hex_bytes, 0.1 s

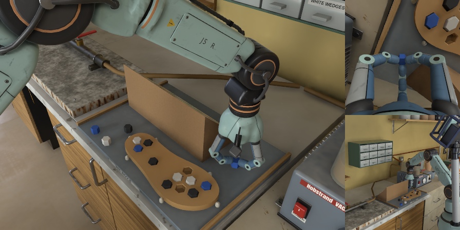R 135 507 470, 0 100 0, -68 0 74, 14, tips 0 -16 133, 13 7 133, -12 7 133. Base. Camera 554, -1 62 79, 100 2 0

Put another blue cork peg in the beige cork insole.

88781B7DF7FF8028C9FEF800800800800800800800800800800800800
